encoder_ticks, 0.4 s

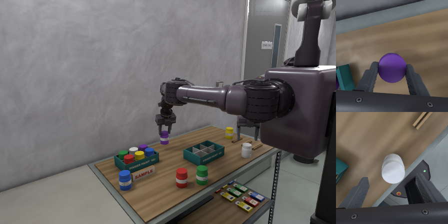R joints 110 46 -117 129 -72 3 32, 362 -167 120, 0 0 -100, -67 -75 0, 80. L joints 91 19 -99 51 -66 0 108, 705 148 126, 30 -8 -95, -26 -97 0, 46. Torso joints 804. Base. Camera -253 769 553, 80 -54 -26, -57 -82 -2
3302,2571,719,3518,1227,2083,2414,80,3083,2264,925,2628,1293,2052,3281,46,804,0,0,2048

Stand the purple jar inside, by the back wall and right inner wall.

3303,2571,720,3517,1226,2084,2414,80,3133,2306,959,2897,1233,2020,3371,40,803,0,0,2048
